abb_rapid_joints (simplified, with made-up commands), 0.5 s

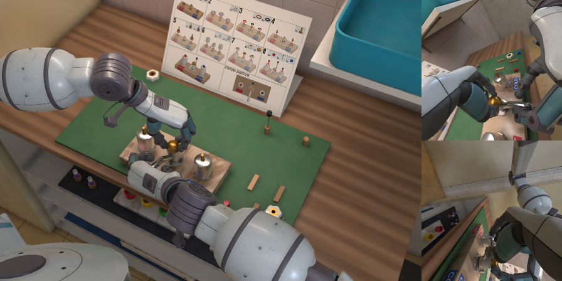R joints 121 22 -91 127 44 -32 -9, 524 285 108, 56 53 -64, -54 82 20, 23, tips 22 37 153, 30 82 155, 6 80 154. L joints 126 85 -82 128 91 -59 5, 601 319 111, 1 1 -100, -77 64 0, 19, tips 24 -38 153, 35 -80 155, 8 -74 153. Torso joints 277. Base. Camera 236 -276 1043, 38 46 -80, 76 -65 -1
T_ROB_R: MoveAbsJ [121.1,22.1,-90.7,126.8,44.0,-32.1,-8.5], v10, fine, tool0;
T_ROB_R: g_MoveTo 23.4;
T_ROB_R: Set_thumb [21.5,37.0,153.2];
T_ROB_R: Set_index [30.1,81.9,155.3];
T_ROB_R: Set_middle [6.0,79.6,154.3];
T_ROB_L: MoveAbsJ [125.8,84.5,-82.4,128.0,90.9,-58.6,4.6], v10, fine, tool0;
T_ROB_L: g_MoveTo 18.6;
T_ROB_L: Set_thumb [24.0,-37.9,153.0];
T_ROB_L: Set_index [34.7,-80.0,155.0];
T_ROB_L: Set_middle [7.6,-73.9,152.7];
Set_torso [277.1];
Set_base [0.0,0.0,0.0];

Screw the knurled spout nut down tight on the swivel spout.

T_ROB_R: MoveAbsJ [121.2,22.2,-90.8,126.9,44.1,-32.1,-8.6], v10, fine, tool0;
T_ROB_R: g_MoveTo 20.8;
T_ROB_R: Set_thumb [21.7,37.1,153.1];
T_ROB_R: Set_index [29.7,78.4,154.3];
T_ROB_R: Set_middle [6.0,79.2,154.4];
T_ROB_L: MoveAbsJ [124.6,76.3,-81.7,113.5,122.2,-73.1,-54.9], v150, fine, tool0;
T_ROB_L: g_MoveTo 1.7;
T_ROB_L: Set_thumb [22.4,-59.0,146.0];
T_ROB_L: Set_index [31.6,-63.7,150.0];
T_ROB_L: Set_middle [8.6,-69.8,151.1];
Set_base [0.0,-0.1,0.0];
